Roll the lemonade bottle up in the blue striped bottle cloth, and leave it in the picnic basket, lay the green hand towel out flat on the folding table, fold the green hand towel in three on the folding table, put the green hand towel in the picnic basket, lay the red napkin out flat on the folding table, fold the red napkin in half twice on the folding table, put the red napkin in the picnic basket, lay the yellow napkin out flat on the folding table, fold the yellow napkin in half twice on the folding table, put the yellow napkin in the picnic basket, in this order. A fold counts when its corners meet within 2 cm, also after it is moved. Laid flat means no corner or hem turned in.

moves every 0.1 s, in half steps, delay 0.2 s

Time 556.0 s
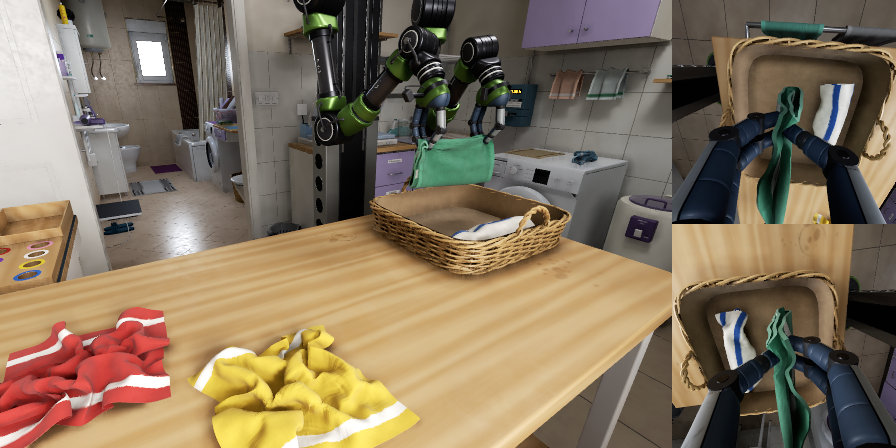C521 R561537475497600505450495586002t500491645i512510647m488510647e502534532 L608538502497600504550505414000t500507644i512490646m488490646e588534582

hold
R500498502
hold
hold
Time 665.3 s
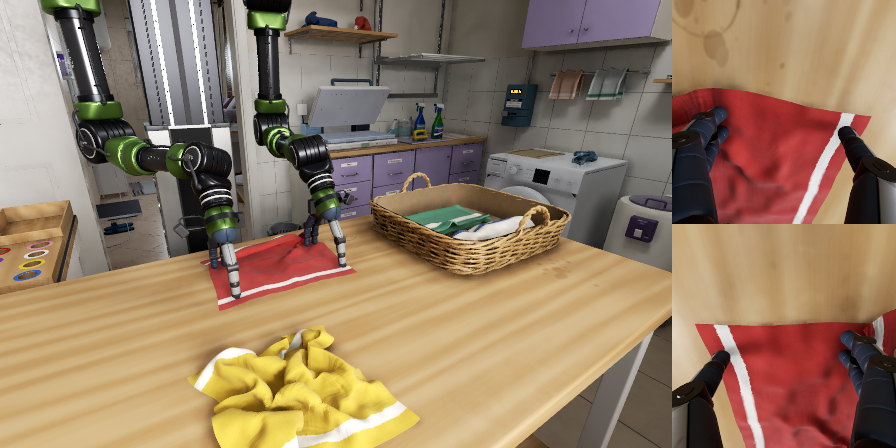C521 R447597411499600501450499587121t500430645i512569646m488569647e363535469 L497596442500600501557501418123t500570646i512431647m488431647e452535535

R498508502 L500508500
R498510502 L498508500
R498512502 L498510502
R498498500500500500500 L498498502
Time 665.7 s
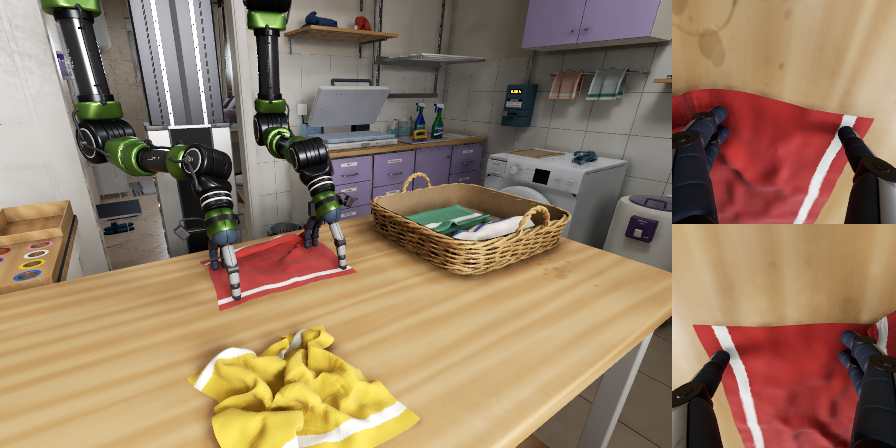C521 R447597411500600500450500587122t500430645i512569646m488569647e363535469 L497598442500600500557500418123t500570646i512431647m488431647e452535534

hold
Rt500500501
Lt500499500
R498500502
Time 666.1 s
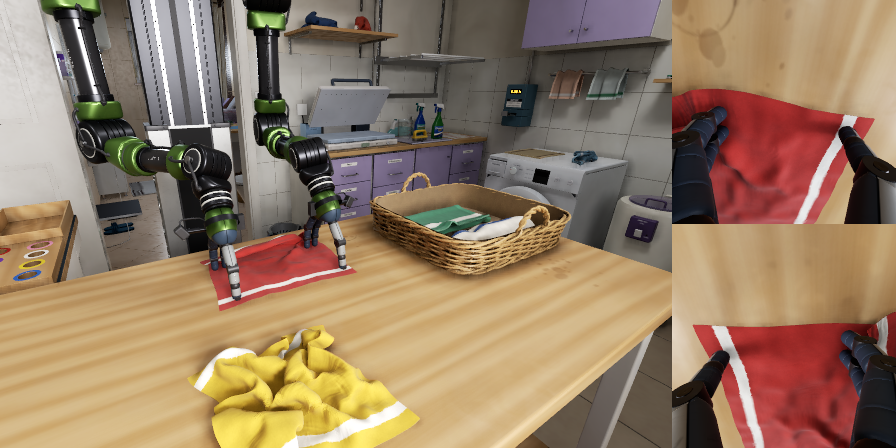C521 R447597411500600500450500587122t500430645i512569646m488570646e363535469 L497598442500600500557500418123t500571646i512431647m488431647e452535534

hold
L498500500
Rt500501500 L498502500
R498502502
Rt500502500
